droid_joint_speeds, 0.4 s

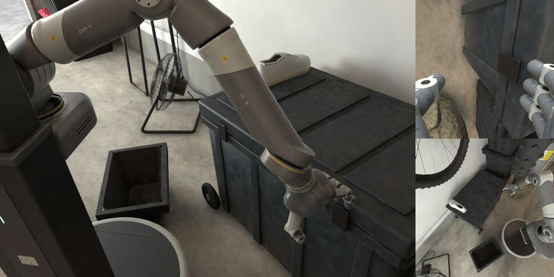R joints 87 62 -14 87 -101 -37 82, 71 -677 588, 30 -30 -91, 64 -64 42, 120, tips 0 -72 176, 30 71 178, 0 71 178, -30 71 178. Torso joints 611. Camera -567 -595 1273, 79 23 -57, 20 -97 -10

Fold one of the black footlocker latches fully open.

[0.00, 0.22, 0.03, -0.19, 0.06, 0.04, -0.04, 0.21, 0.000, 0.000, 0.000, 0.000, 0.000, 0.000, 0.000, 0.000, 0.000, 0.000, 0.000, 0.000, 0.000]
